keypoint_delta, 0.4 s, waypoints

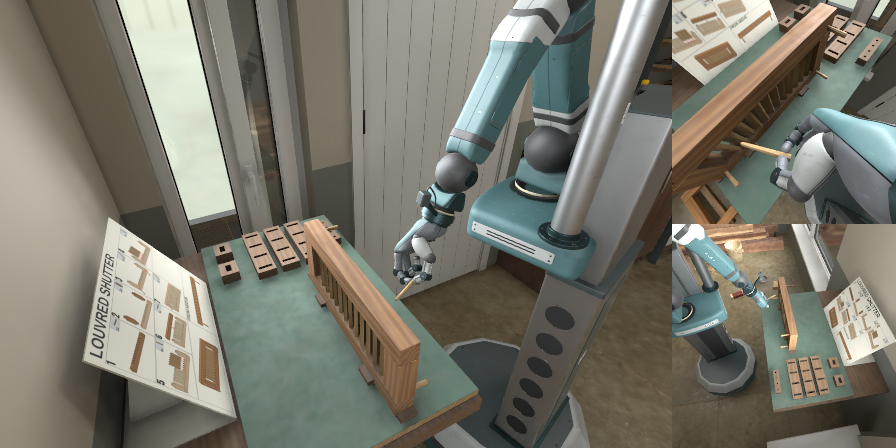R 130 488 528, -3 69 -72, -57 58 58, 0, tips 17 35 106, 19 55 107, 7 44 63. Base. Camera 649, -3 53 85, 100 5 0

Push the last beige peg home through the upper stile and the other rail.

R567517407450445469462461472t500505498i500496498m500500500
